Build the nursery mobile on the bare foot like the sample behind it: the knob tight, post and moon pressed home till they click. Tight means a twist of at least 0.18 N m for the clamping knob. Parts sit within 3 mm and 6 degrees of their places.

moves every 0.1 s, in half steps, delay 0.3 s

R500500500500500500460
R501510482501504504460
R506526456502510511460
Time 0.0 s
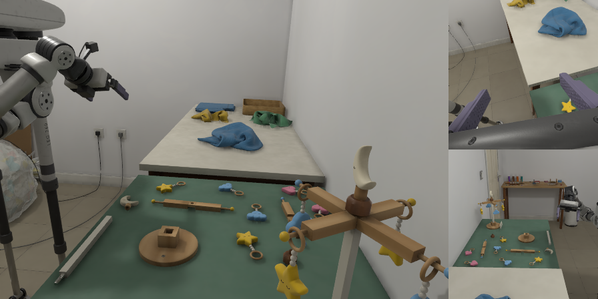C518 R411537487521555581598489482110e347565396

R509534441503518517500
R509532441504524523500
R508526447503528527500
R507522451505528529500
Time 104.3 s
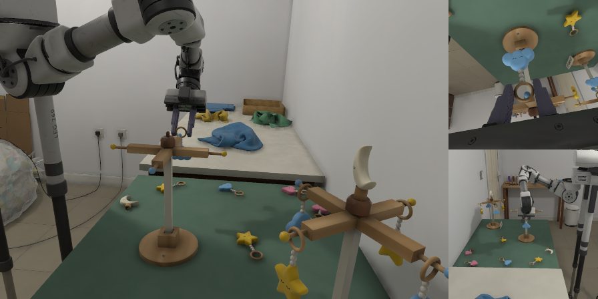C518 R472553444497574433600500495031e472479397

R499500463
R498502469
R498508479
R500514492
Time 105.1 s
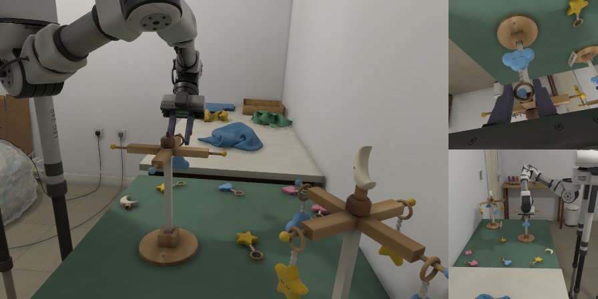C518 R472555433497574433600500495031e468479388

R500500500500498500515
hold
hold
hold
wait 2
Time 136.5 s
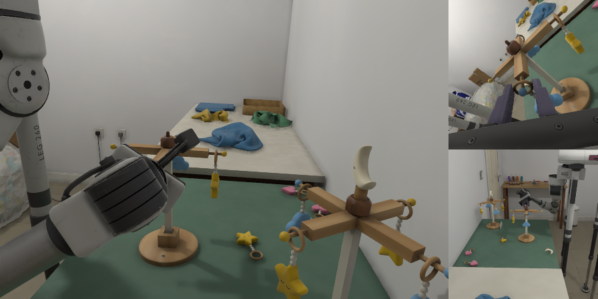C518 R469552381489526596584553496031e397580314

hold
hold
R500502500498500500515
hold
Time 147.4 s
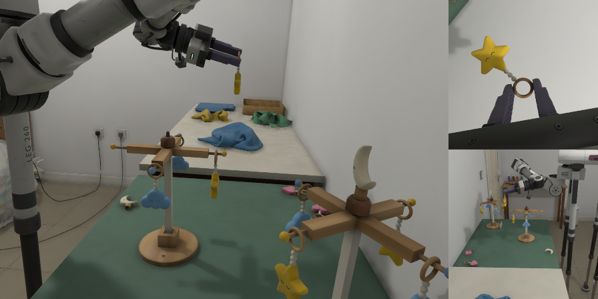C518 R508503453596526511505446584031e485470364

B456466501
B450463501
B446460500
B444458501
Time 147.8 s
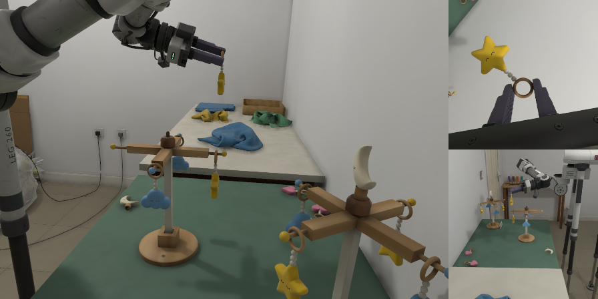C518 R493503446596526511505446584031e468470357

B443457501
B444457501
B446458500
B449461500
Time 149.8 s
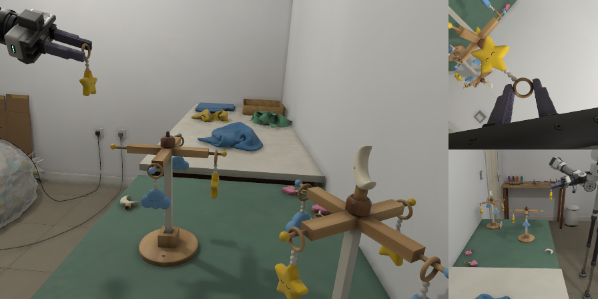C518 R427503417596526511505446584031e406471329

R492604498512502502500e529560528
R497604495506500501500e526560523
R512598492496498499500
R526588491488496498500
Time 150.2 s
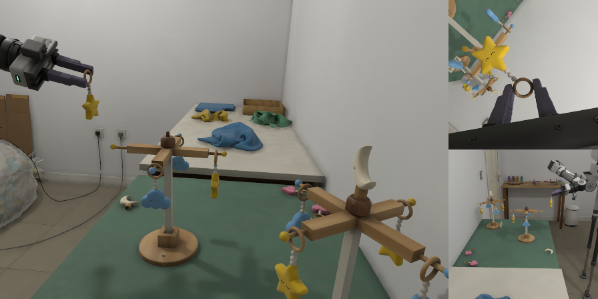C518 R425521418596525513506439579031e411480336

R534564490484498499500
R534542490486498499500
R522520494
hold
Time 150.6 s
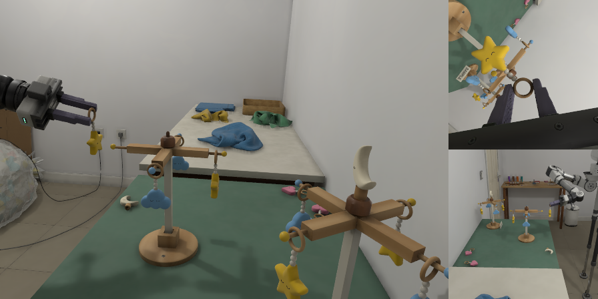C518 R428540417596525513504442581031e414487338

hold
hold
R503520484
R506538469
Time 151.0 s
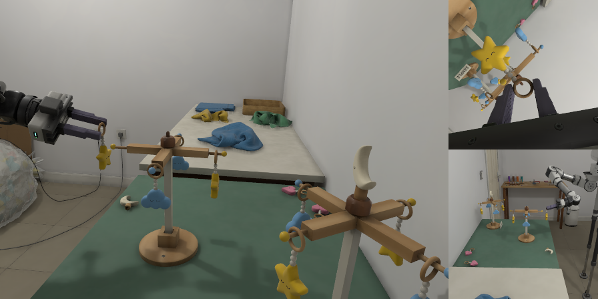C518 R432544416596525513503446584031e414488337

R513542466498500500500
R517532473
R525518485
R532506492
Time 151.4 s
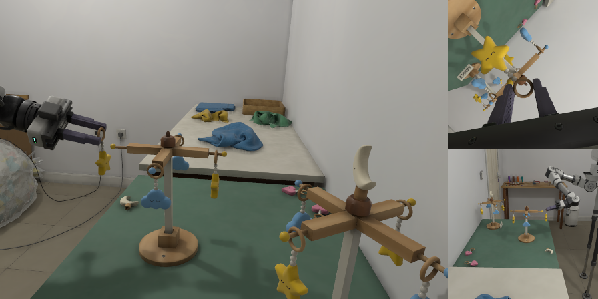C518 R433549412596525512504446584031e414490335

R535500497
R535500497
R533502498
R527504499
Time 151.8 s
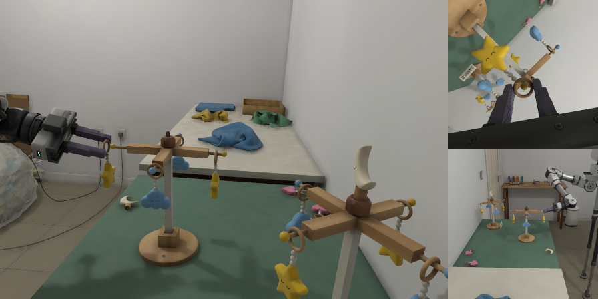C518 R438552409596525512504446584031e414490331

R516508499
R506512499
R502510500
hold
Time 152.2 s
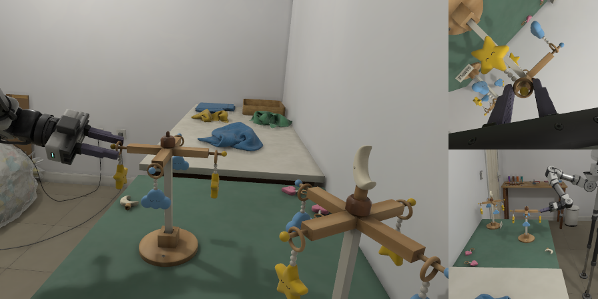C518 R445553409596525512503446584031e414489329

hold
R500502500500500502515
hold
hold
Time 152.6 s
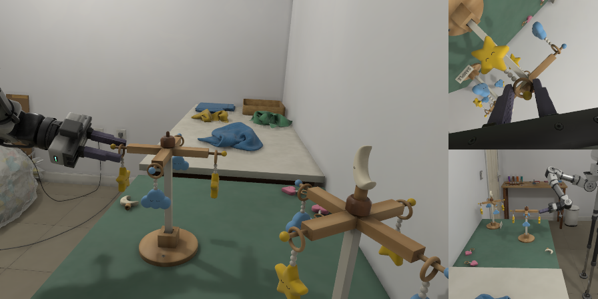C518 R445554409596525512503446584031e414490330

hold
hold
hold
R484496499
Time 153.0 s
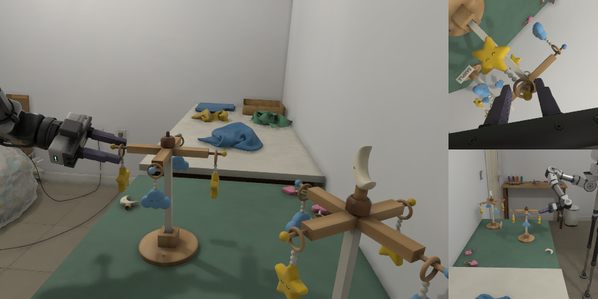C518 R445554409596526512504446584046e414490329

R456488496
R440484495
R442484493
R460488496
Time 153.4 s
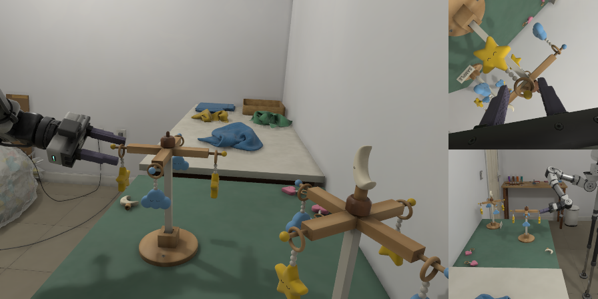C518 R441553408596526512504446584046e414490330

R480494498
hold
hold
hold
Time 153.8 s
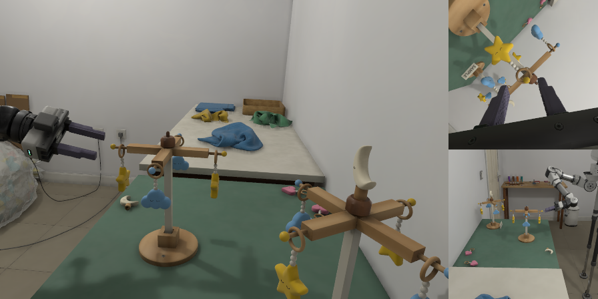C518 R433551407596526512504446584046e414489332

hold
hold
R502502500
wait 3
R471504511498502508495
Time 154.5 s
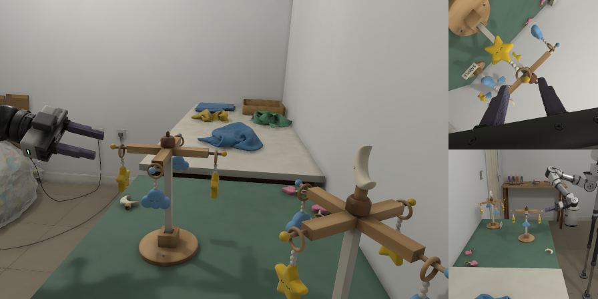C518 R433551407596526512504446584046e414489332

R448510527497502516500e501492549
R444522550493504525500e503500568
R460536570492506533500e504514572
R474550583490508539500e499516581
R487554591490508539500e496518583
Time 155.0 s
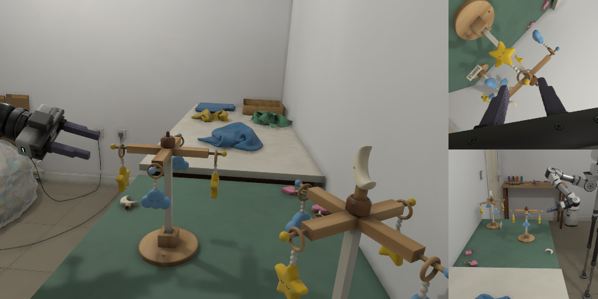C518 R426552411594533511508448585041e414489340

R494556595491508537500
R498558593493510537500
R501558588493510537500
R504556584493510537500
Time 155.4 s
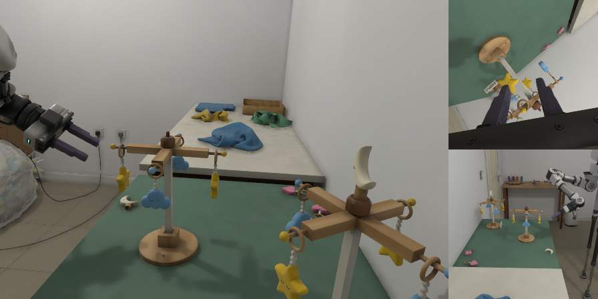C518 R421562428583556502525459588041e414494356

R506556576493510535500
R507556569495512536500
R507554556495512536500
R507552546495512536500
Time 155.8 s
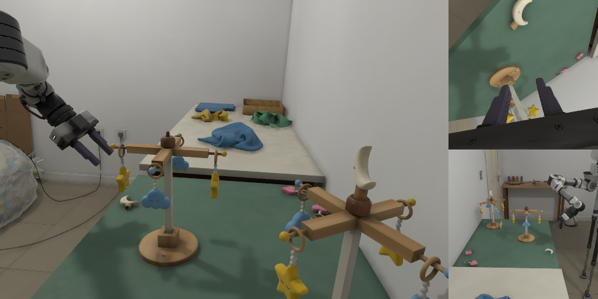C518 R421574446565575493541473587041e412505370

R507554536495512536500
R507554528496510534500
R509554516497508524500
R510548510499506514500
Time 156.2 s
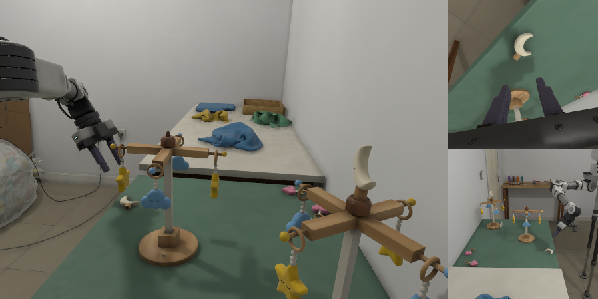C518 R423585457543589484554489584041e409515379

R509530504
R504512501500500502500
hold
hold
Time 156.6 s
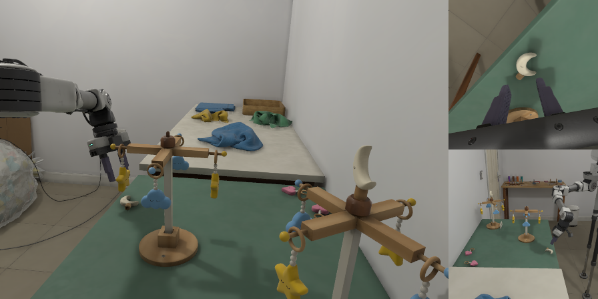C518 R424595460528594480559500580041e406521384

R505526493
R511552486500498500500
R514566482
R513560486
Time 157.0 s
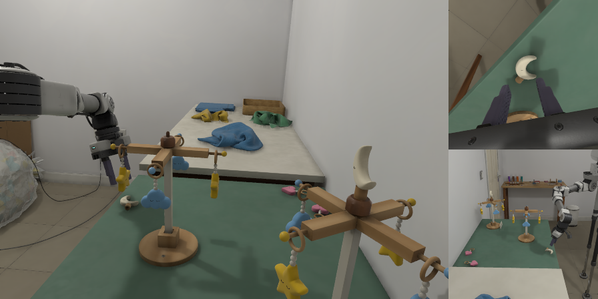C518 R425596460528594480559500581041e406522383

R510550492
R507540493
R505522497
hold
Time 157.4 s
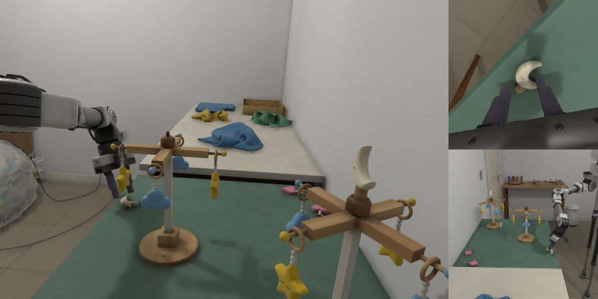C518 R427609457528594480558500581041e406528382

hold
R500500500500500500460
R500500500
hold
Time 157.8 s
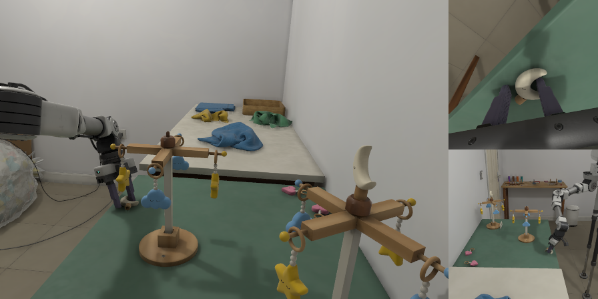C518 R428612457528594480558500581041e406530382

hold
hold
hold
hold
hold
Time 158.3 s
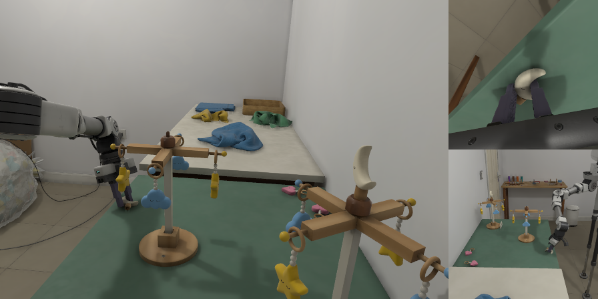C518 R428613457528594480558500581022e406530382

R503464496
R507426493502502498500
R515404487504512491500e519454473
R518408479505524483500
R521418477506530477500
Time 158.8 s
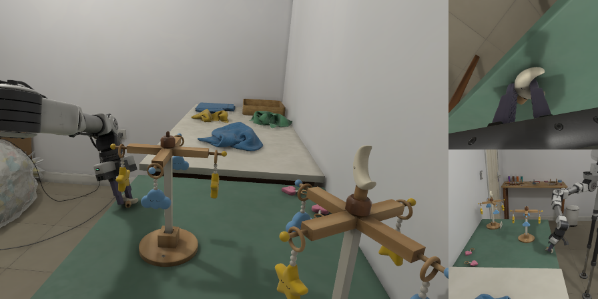C518 R429606456528594480559499581022e407526380

R521430477507532475500
R521436477509532475500
R523436476511532476500
R523436474513530474500
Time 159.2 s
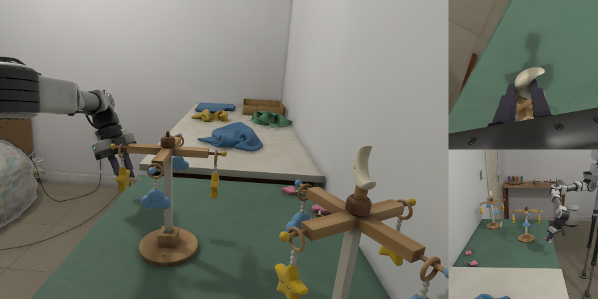C518 R432589452538590479572486568022e410517375

R524436472513530474500
R526436472513530474500
R528436471513530474500
R528438469515528474500
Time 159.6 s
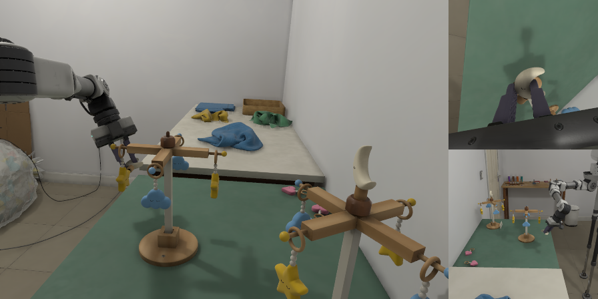C518 R437576447548585477580467549022e412510371

R528436469515526474500e503460476
R529438467517526475500e499446475
R531438467517526473500
R531440467519526473500
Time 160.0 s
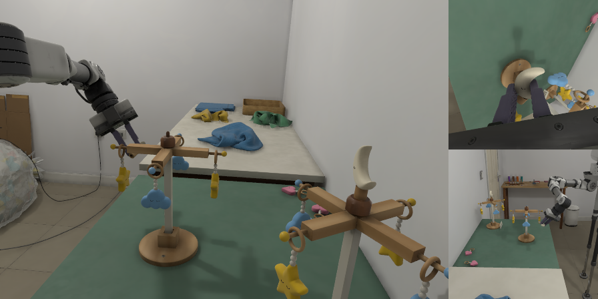C518 R443563441558578475581449528022e413502366

R529440467519524473500
R529442467521522474500
R529444467521522474500
R531446467521522474500
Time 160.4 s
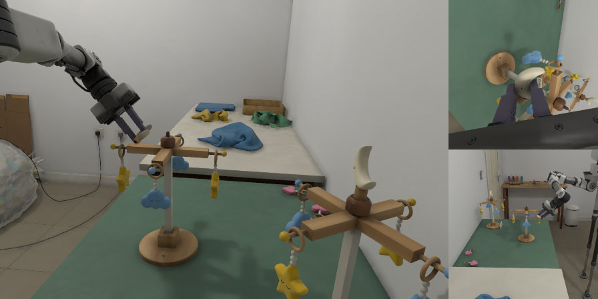C518 R449550434567569474573432506022e413494360

R531448467522522472500
R529452467524520472500
R526454468526520472500
R526458468526518472500
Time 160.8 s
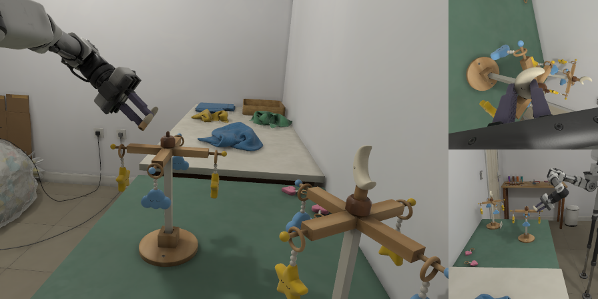C518 R456539427575560473558420484022e413489354

R526460470526516472500
R526466472526516472500
R523470474526516472500
R523476474526514472500
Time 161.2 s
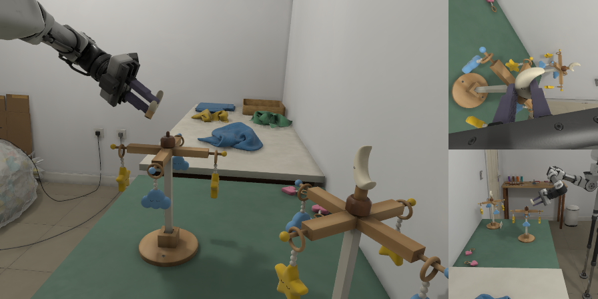C518 R461530421582550473539416462022e413486347

R521480476528512473500
R521484477530512473500
R518490479530510473500
R518504479528510473500
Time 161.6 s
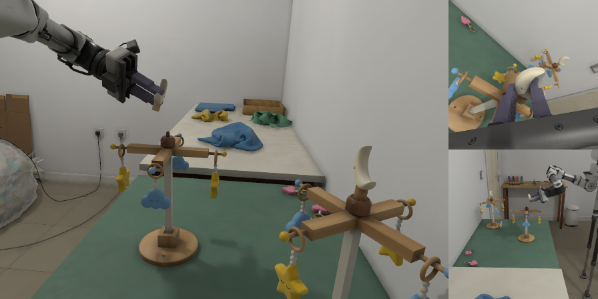C518 R466525416588539473518420443022e413486342

R518518479525508474500e505514487
R515536485516504483500e501504496
R510546490507502493500e502506502
R503534494
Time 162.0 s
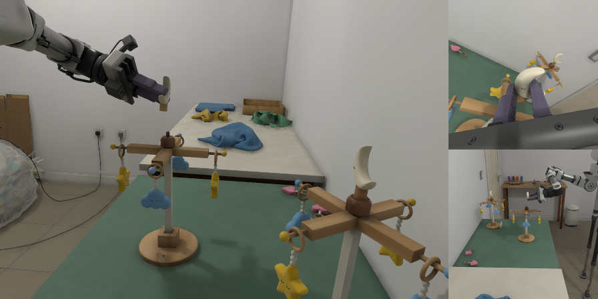C518 R470525412592528473500432427022e414489339

R500514498
R500502500
hold
hold
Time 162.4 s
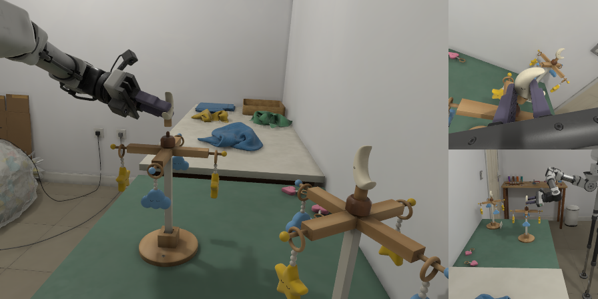C518 R471532410593526473497434425022e414490339

R500508502
R498514502498502500500
R498518502e500502510
R500514500e498494508
R500508498e498492502
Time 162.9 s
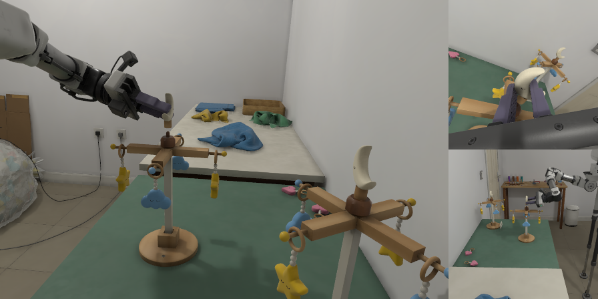C518 R471533410593526473497434425022e415491340

R500504500
hold
hold
R500508500
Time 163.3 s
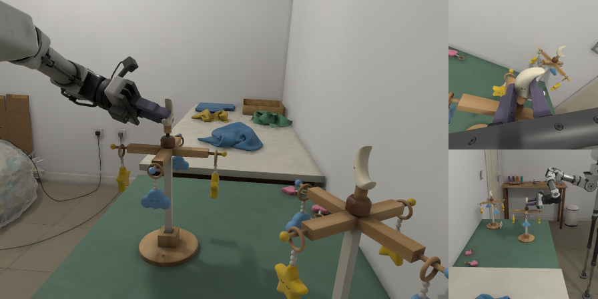C518 R471535410593525472496433425022e414490341

R500516500
R500522500e501504504
R500520500e499496506
R500518500
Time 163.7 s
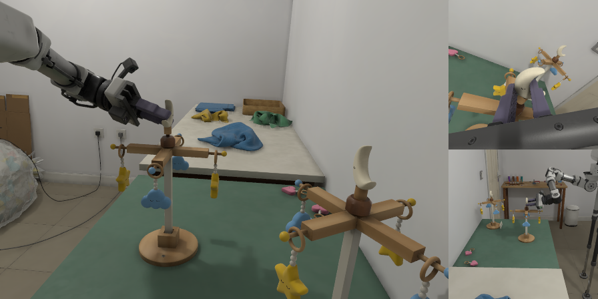C518 R471537410593526472496433425022e415491341

hold
hold
R500508500
R500502500
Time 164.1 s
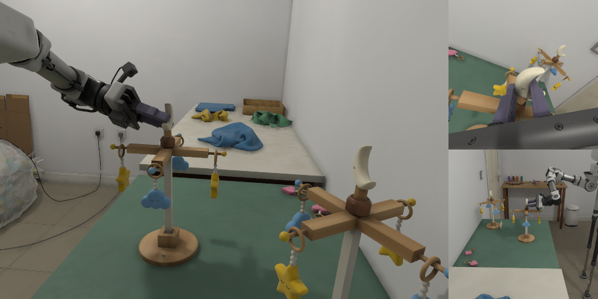C518 R471537410593524472495433426022e414490343

R500498500
R500496500
hold
hold
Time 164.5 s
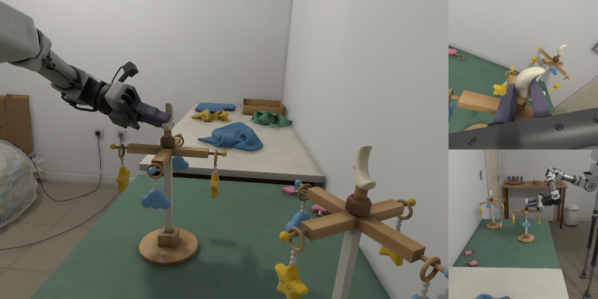C518 R471537410593525472496433426022e414489342

R500498502
R498500502502500500515
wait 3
R500502500
hold
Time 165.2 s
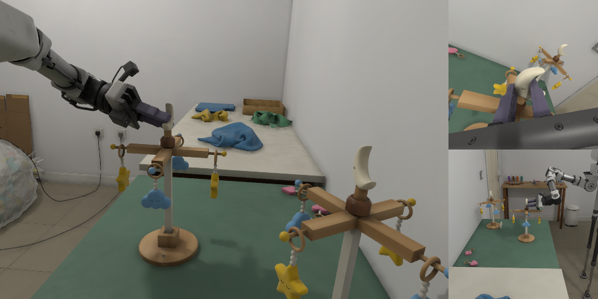C518 R471537410593526472496433426027e414489342

R496500501
R472492509
R448486516
R441482519
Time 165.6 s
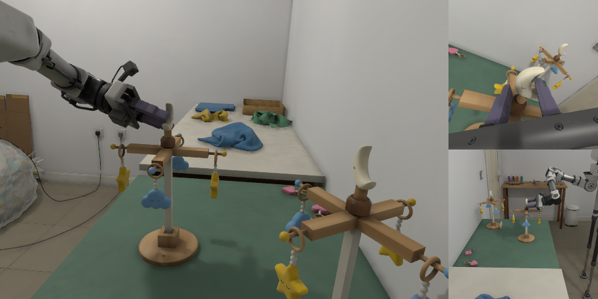C518 R471537410592526472496433425037e414489342

R450486515
R472492509
R489498504
R498500500500500500500
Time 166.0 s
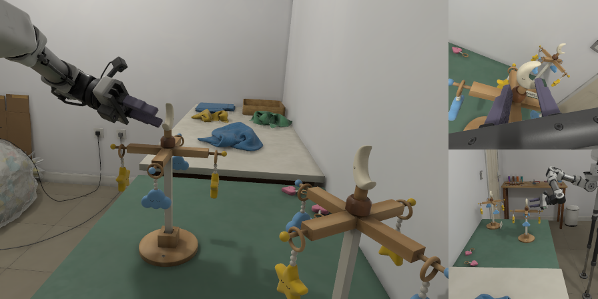C518 R461535413593526473497433425037e413488345

hold
R498498500500500500524
R480484508500496500500
R458468516500492500500
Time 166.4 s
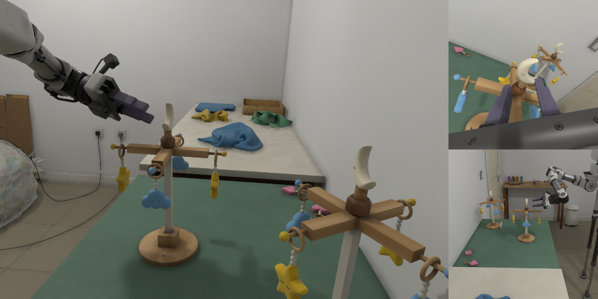C518 R459534414593526473497434425037e413487345

R443456520500488500500
R443454522500488500500
R452462517500490500500
R465472514500494500500
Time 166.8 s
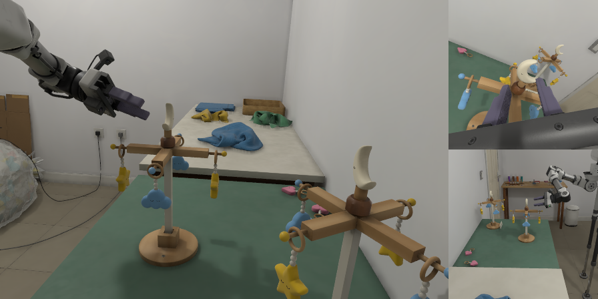C518 R453530416594526476499434425055e412484345

R482486507500496500500
R493494503
hold
R500500500
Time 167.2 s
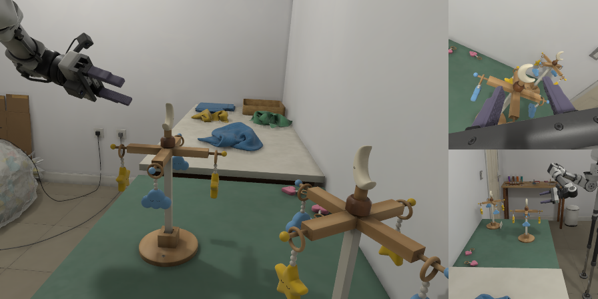C518 R444523419595526482504434425061e411480346

hold
hold
hold
hold
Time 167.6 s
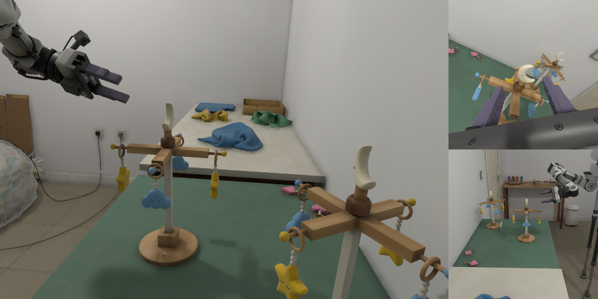C518 R444522419595526483505434425061e411480346

hold
hold
hold
hold
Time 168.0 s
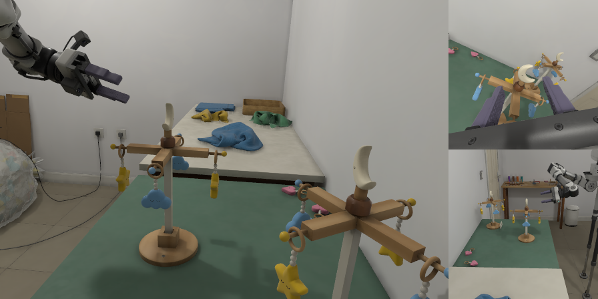C518 R444522419595526483505434425061e411480346

hold
hold
hold
hold
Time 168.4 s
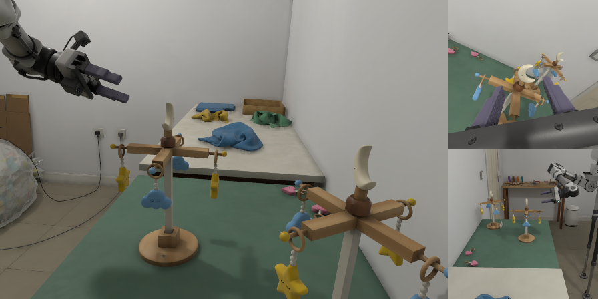C518 R444522419595526483504434425061e411480346

done
